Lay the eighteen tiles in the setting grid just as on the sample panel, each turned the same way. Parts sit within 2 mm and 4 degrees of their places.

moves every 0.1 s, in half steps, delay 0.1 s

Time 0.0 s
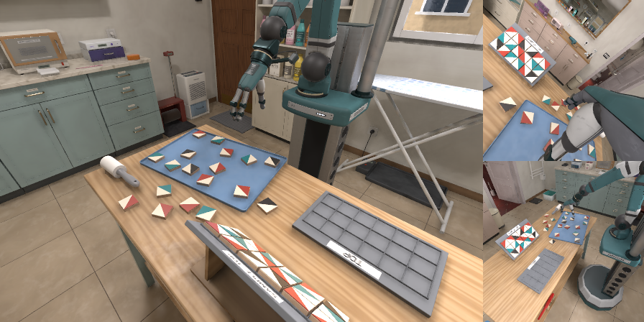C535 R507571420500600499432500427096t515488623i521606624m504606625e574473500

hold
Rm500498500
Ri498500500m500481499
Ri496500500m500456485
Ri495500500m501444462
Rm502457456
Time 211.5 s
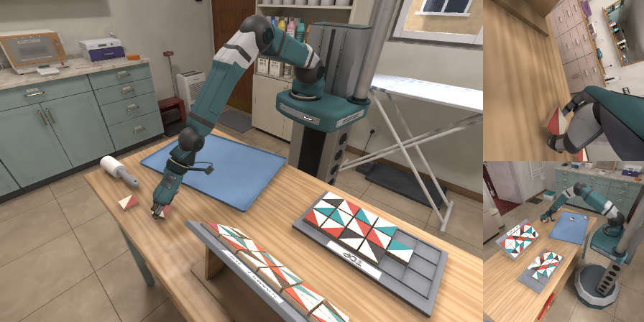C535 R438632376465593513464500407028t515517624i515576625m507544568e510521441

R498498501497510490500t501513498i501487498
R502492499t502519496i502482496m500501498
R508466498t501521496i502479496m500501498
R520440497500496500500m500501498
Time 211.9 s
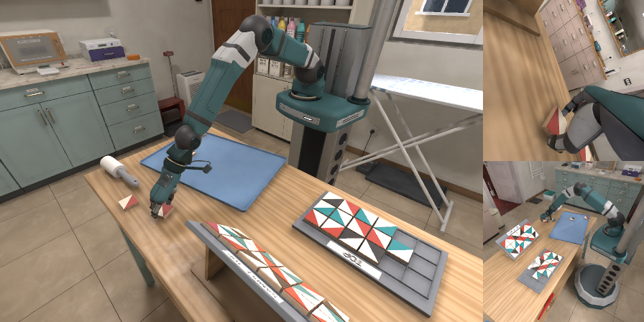C535 R438631376471595514459500409027t515518624i515575625m507544566e510521441

R552442493502492499500t501520496i502481496m500500498
R583458486502486499500t501518497i502482496m500500498
R603478483504484499500t501516497i501485497
R609492484504482499500t501514498i501487498
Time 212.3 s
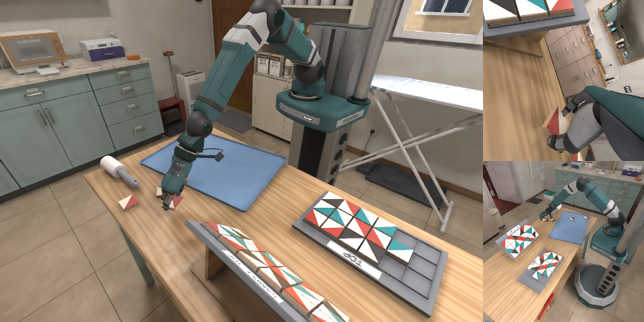C535 R451620374470594512466501406027t515518624i515575625m507545563e517511442

R611500481504482499500t501513498i501488498
R613502481503482497500t501512498i502489498
R613500481503480497500t501511498
R613500481502480499500t501510498i501490498
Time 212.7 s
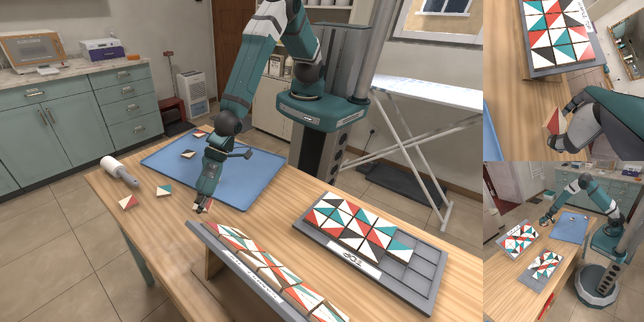C535 R474620370469595510479504402028t515517624i515575625m507545563e527503441

R613500481502480499500t501511498i501489498
R613500481504478499500t501515498i501486498
R613500481504478499500t501518497i502483497
R613500481504478499500t501519497i502482496
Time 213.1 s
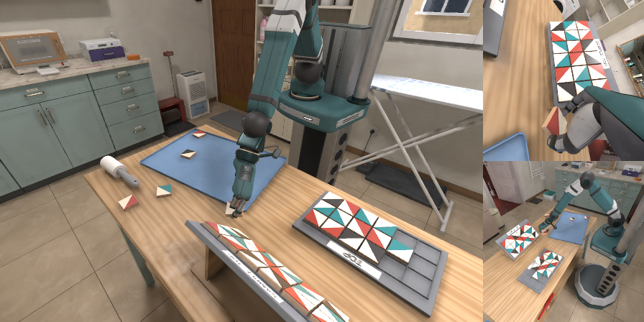C535 R497620366467594507495505400027t515518624i515575625m507545563e537499440

R615500480504476499500
R615498480502476499500t501517497i501483496
R615500482502476499500t501516497i501484497
R615500482502476499500t501515498i501486498
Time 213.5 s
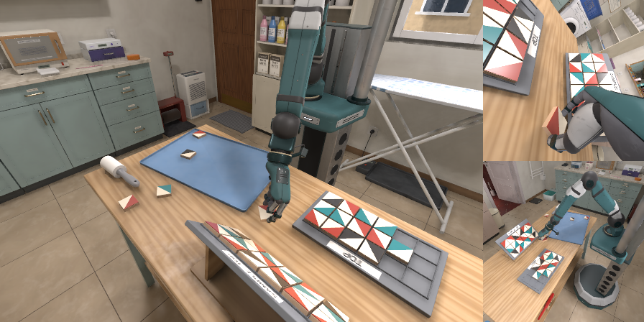C535 R521620362466594503512507401027t515518624i515575625m507545563e547496438

R615500482504476499500t501514498
R615498480504474499500t501513498i502487498
R615498480502474499500t500512498i501488498
R615500482502474499500t500510498i501489498
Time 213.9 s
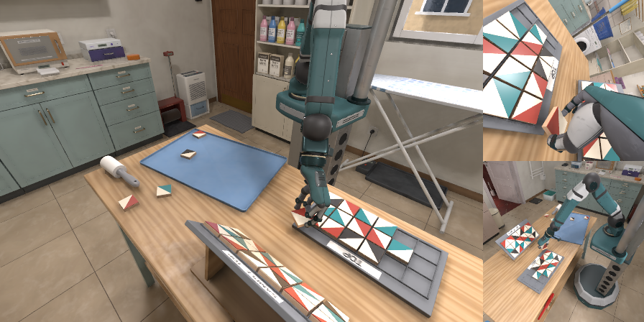C535 R547619358466594498532510406027t515518624i515575626m507545563e559495436

R616500484502474499500
R613500483502476499500t500510499i501490499
R615500482502476499500t500512498i501489498
R616500484502476501500t501514498i502487498
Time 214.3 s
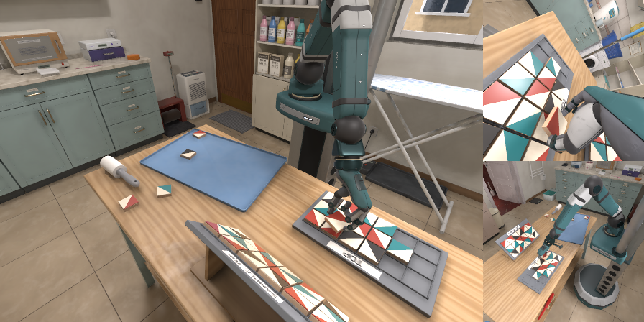C535 R567620354466594494547512412028t515517624i515575626m507545563e566496435

R616500484502476501500t501513498
R616500484502476501500i502488498
R614500485502478501500i501488498
R610502486502478501500
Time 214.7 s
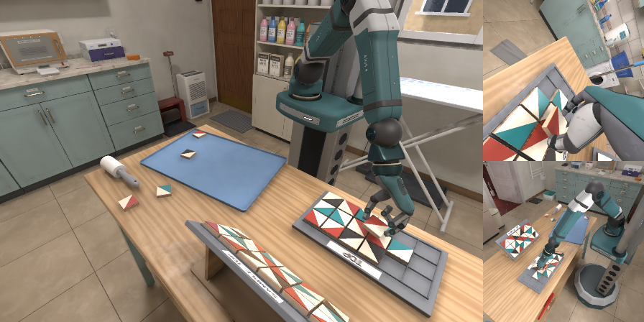C535 R591620350466594490562514423028t515517624i516575626m507545563e576498433

R596510487500482500500
R574518491500486500500
R542514495
R516504500
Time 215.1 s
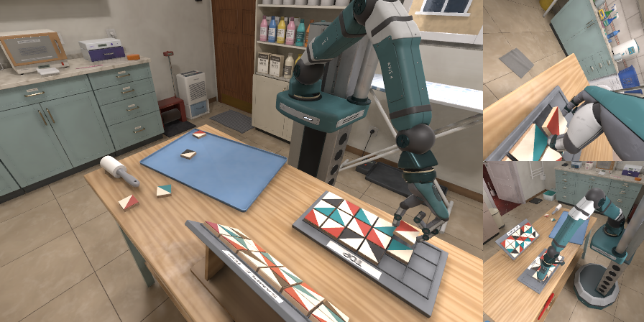C535 R608622347467593487570516431028t515517624i515575626m507545563e585503430

R505500503
hold
hold
hold
hold
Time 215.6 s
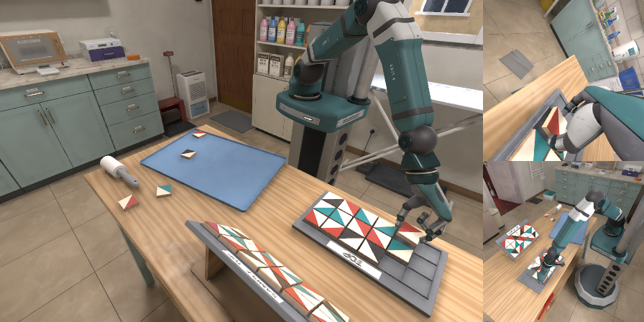C535 R610623347467594487571515431028t515517624i515575626m507545563e586504430

R499504498
R499508498
R498512499
R498514501
R500514500
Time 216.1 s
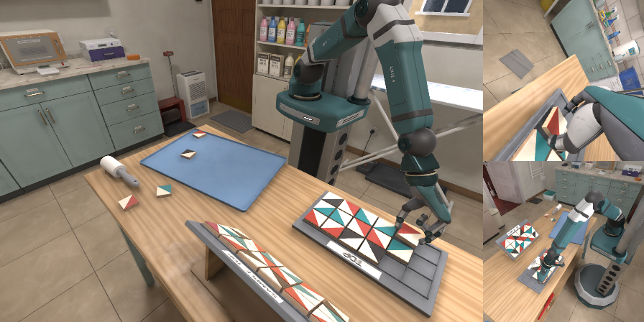C535 R609625347467593487570515431028t515517624i515575626m507545563e586506428

R500510500
R500506500
Rt501509499i501491499
Rt500503500i500497500
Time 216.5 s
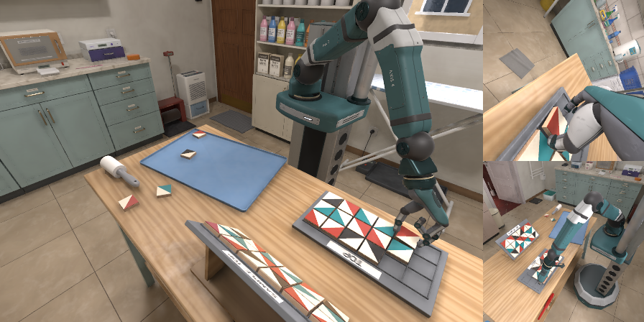C535 R609627347467593487570515431028t515517624i515575626m507545563e586507428

R500496500t500499500i500501500
Rt500497500i500503500
R501496502t500495500i500505500
Rt500493500i500507500m500499505
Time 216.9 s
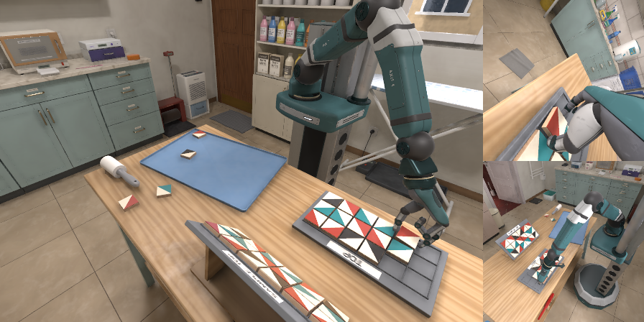C535 R609626347467593487570515431030t515516624i515577626m507545563e586507428

R498498501t500496500i500505500m500498507
Rm500498508
Rm500500506
R499496502t500499500i500501500m500501505
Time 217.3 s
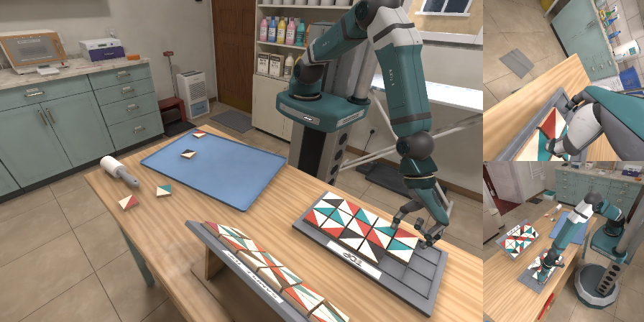C535 R609626347467593487570515431037t515510624i515583626m507542570e586506428

R487474507500502500500
R471452516498502501500t500499500
R443454534496504501500
R417474547495508503500
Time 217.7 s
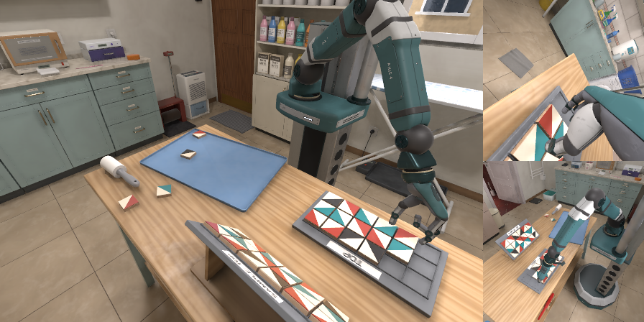C535 R606621349467593486570515430039t515510624i515584626m507544574e584502431

R404492552495510503500
R400498553495512503500
R400500553495512503500
R400500553495514503500
